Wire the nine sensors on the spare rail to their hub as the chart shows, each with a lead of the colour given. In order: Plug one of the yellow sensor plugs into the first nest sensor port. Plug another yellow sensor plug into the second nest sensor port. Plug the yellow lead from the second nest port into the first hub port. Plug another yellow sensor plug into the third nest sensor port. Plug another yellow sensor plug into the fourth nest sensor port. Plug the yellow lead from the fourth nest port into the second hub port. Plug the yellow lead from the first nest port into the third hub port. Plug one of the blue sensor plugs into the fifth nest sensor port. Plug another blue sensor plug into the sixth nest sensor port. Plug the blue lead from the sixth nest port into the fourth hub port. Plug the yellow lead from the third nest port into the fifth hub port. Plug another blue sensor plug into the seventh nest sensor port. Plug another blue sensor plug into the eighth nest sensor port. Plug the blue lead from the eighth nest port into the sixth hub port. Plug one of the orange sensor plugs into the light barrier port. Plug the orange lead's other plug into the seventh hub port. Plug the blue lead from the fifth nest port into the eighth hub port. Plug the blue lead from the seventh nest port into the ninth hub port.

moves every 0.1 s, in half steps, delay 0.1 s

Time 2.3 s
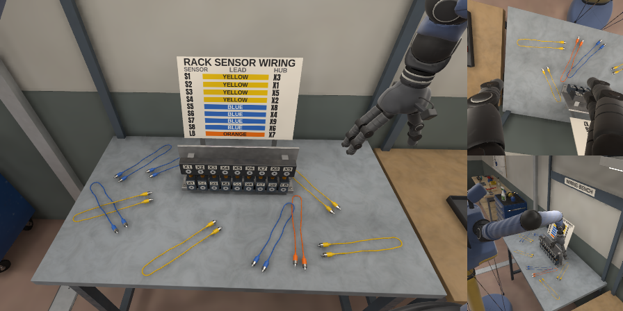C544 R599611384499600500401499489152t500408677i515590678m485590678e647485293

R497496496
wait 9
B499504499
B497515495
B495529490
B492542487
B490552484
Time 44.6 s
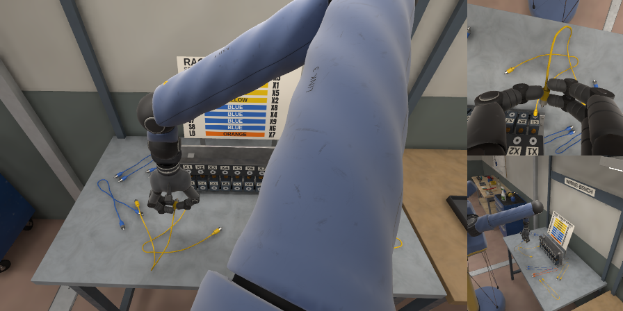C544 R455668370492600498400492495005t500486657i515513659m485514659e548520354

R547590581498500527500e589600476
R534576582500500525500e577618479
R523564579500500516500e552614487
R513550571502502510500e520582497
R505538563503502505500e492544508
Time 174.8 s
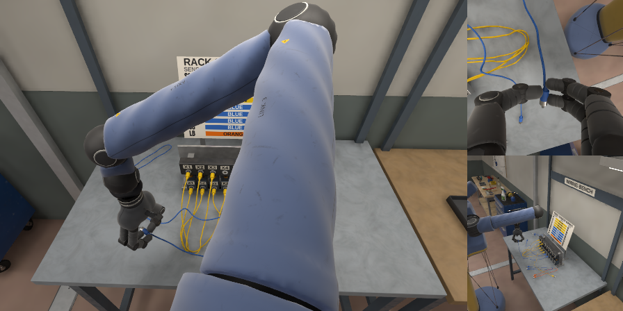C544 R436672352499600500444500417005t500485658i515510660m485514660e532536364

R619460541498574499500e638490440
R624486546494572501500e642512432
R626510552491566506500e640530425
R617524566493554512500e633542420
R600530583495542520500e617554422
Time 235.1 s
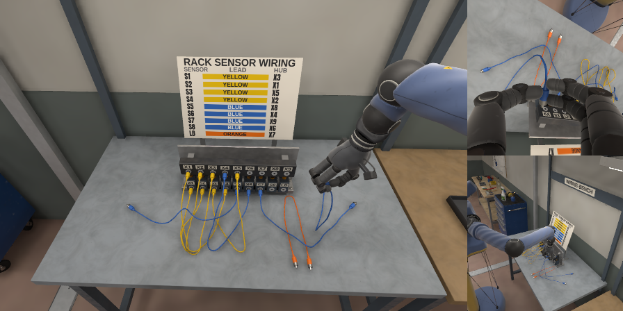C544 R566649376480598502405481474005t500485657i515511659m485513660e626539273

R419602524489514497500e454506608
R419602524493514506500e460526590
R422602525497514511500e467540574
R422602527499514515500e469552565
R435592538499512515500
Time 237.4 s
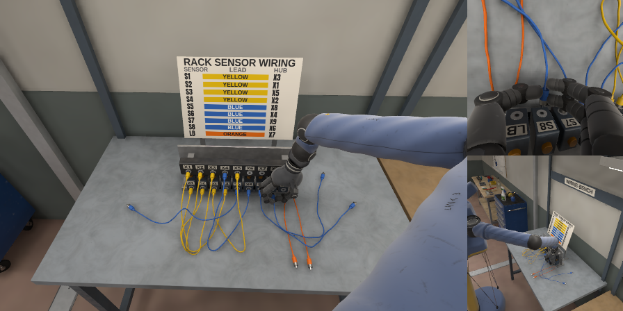C544 R536699401471596495405471494005t500485658i515511660m485513660e602559320

R497498503506502501500
R495498505508504500500
R496498507506504501500
R498498509
R498496511
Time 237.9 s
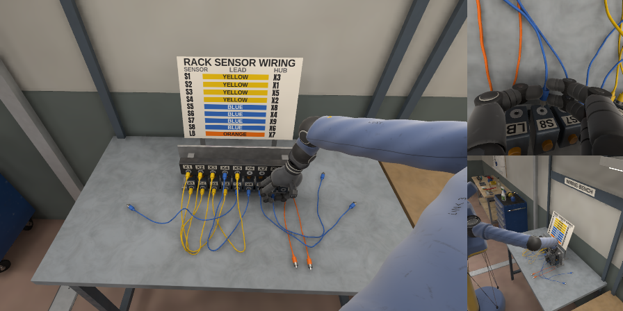C544 R535699403471596500405471495005t500485658i515511660m485513660e604560318

R498496511506502501500
R498496509508502500500
R499492504508502500500t500511494m500489494
R500492508508502500500t500512493i500490495m500488494
R500494510506502499500t500514492i500489494m500487493
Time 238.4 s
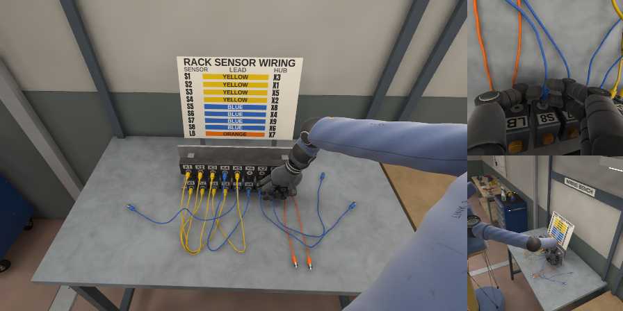C544 R535699405470595505405471495004t500485658i515510659m485513661e605561317

R498494511504502499500t500515491i500488494m500486493
R499494513
R499494513
R499494513
R499494513
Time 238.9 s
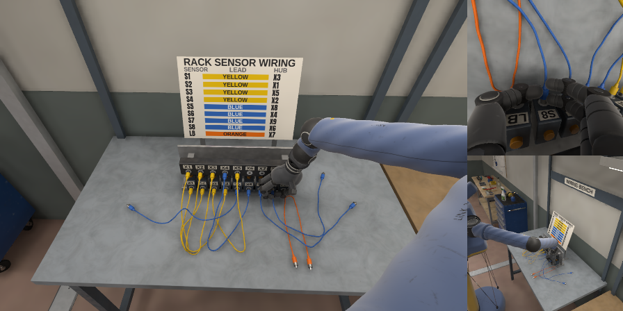C544 R535699407471595507404471495004t500485659i515510660m485513661e605561316

R498496499
hold
R500496498
hold
hold
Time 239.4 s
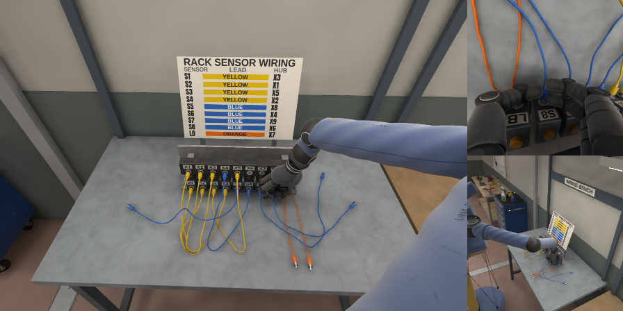C544 R535699407471595508404471495004t500485659i515509660m485513661e605561316

hold
hold
R499494496
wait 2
R497496497m500486492
R497498497t500510493i500494495m500491494
Rt500500498i500504498m500501497
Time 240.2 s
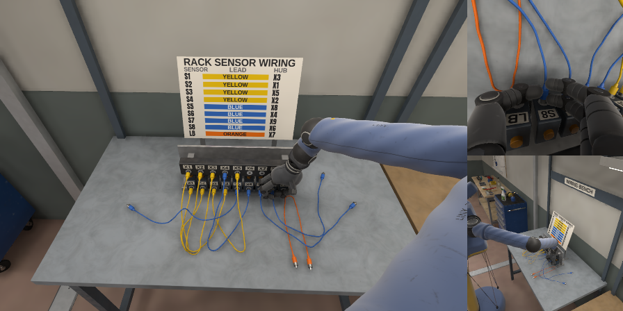C544 R535699407471595508404471495004t500485659i515509660m485513661e605561316

Rt500492501i500512500m500509499
Rt500491502i500513501m500509500
Rt500492501m500508501
Rt500497499i500504500m500503500
R499492496t500500499m500501500
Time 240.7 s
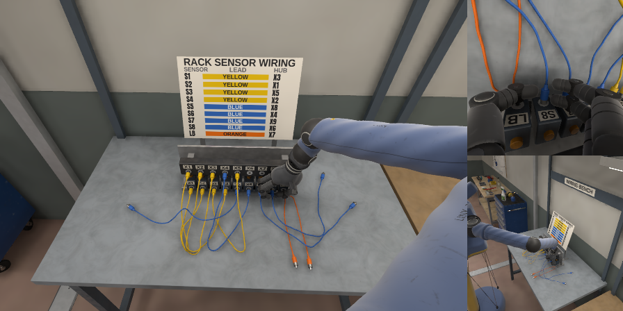C544 R536699407471595508404471495022t500477660i515522660m485521660e605561316

R503478489i500499500
R507464478500500498500
R506450457496500493500
R504442441492500485500
R513440435489502482500e505462488
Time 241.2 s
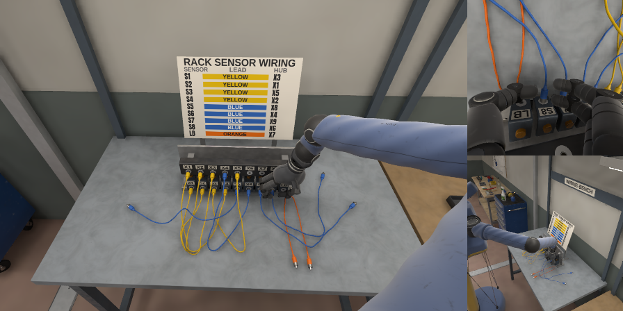C544 R537693402473596507404473495023t500476659i515522660m485522660e608558311

R533442441487506481500e507460486
R568452475490510484500e507472486
R599466509493512487500e507486486
R614470530496514491500e505488488
R617476533496516493500e504494491
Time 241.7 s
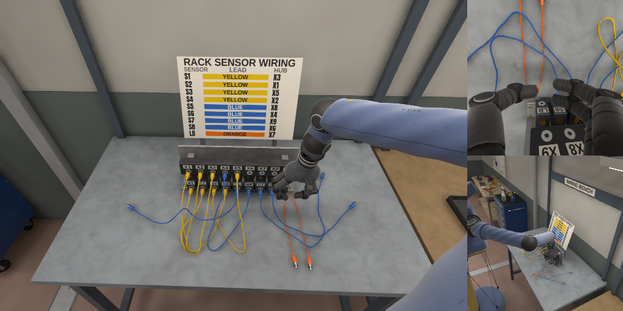C544 R551680393487599501401487503023t500477659i515522660m485522660e612550305

R614474538499516494500e501494498
R613476542498516492500e496494507
R611482549500516492500e485498524
R605492559500518492500e475504539
R590504575500518492500
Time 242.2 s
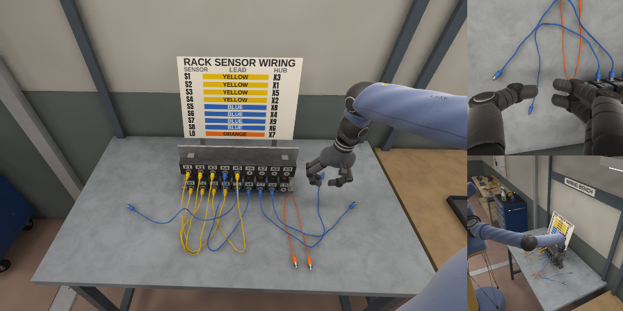C544 R582675404491600501402491518023t500477659i515522660m485522660e612548304

R575518589498520490500
R549534601498520490500
R524548605500518492500
R499552599502514491500
R486550586502512491500e404574595
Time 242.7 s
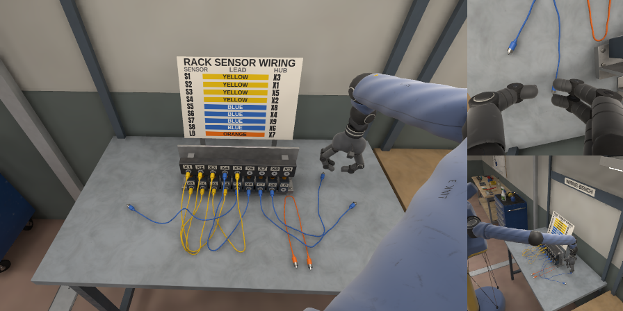C544 R600682428496600499406497535023t500477659i515522660m485522660e596554326

R482540562502508493500e420566575
R484530537501506496500e435552553
R492516516
hold
hold
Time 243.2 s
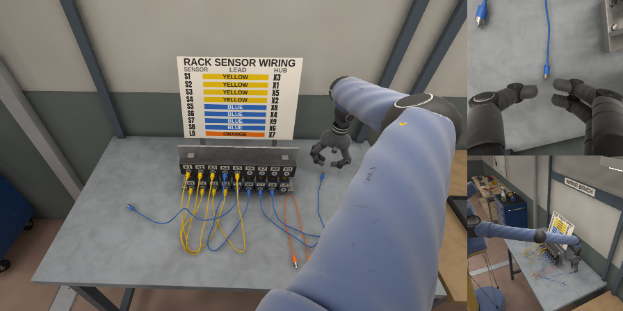C544 R597692444500600499409500541023t500477659i515522660m485522660e580566342

hold
hold
hold
R495496497
hold
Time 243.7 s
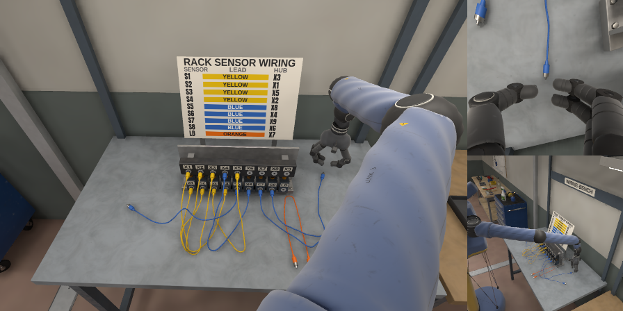C544 R597692444500600499409500541023t500477659i515522660m485522660e580566342

hold
hold
R492508485
R488522474
R485536463
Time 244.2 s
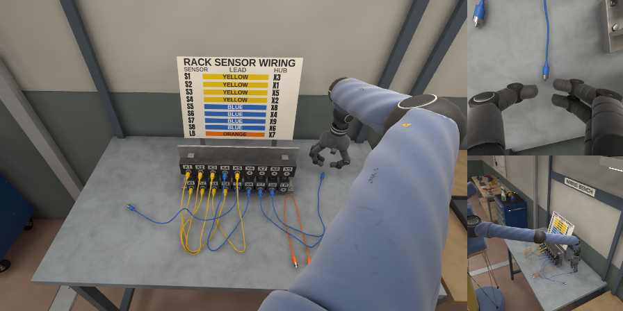C544 R596694442500600499409500541023t500477659i515522660m485522660e581566341

R482544461
R486544468502500501500
R491536482
R496528491
R495522497
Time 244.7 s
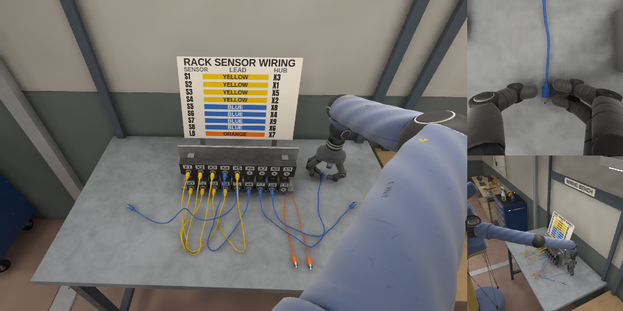C544 R593705436500600500409500541023t500477659i515522660m485522660e587570335

R498510499
hold
hold
Rt500504500i500495500m500495500
R500496498
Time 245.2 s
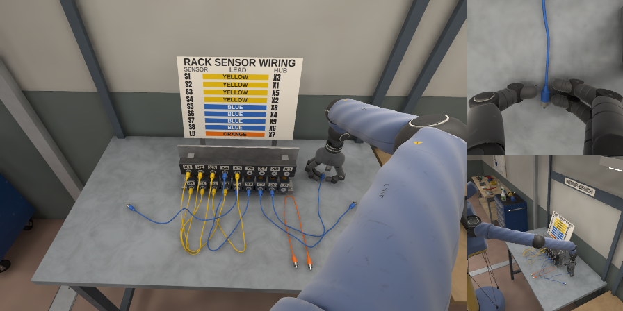C544 R593708436500600500409500541022t500477659i515522660m485522660e586573336

Rt500504500i500495500
R498498499t500503500i500495500m500495500
Rt500503500i500495500m500495500
Rt500503500i500495500
Rt500498500i500495500m500501500
